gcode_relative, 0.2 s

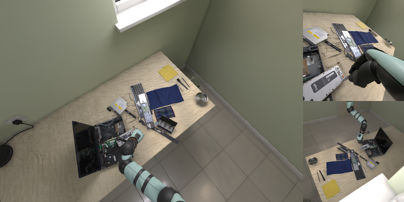R 397 9 870, 9 20 -98, 35 -92 -16, 0, tips 15 38 123, 21 54 125, 5 51 124, -12 43 55, -28 40 51. Base. Camera 246 -34 1777, 30 -22 -93, -59 -81 0

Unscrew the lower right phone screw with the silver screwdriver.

G91 G1 X0.0 Y-0.1 Z-2.8
